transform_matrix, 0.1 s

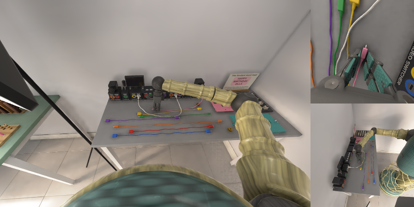R 704 -43 27, 0 4 -100, 99 -10 0, 20. Base. Camera 132 -4 645, 71 -3 -71, -5 -100 0
matrix: 0.103 0.995 0.000 0.704 0.994 -0.103 0.037 -0.043 0.037 -0.003 -0.999 0.027; gripper: 0.020
base: 0.000 0.000 0.000

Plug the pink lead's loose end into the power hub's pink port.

matrix: 0.103 0.995 0.002 0.704 0.994 -0.103 0.038 -0.044 0.038 -0.002 -0.999 0.023
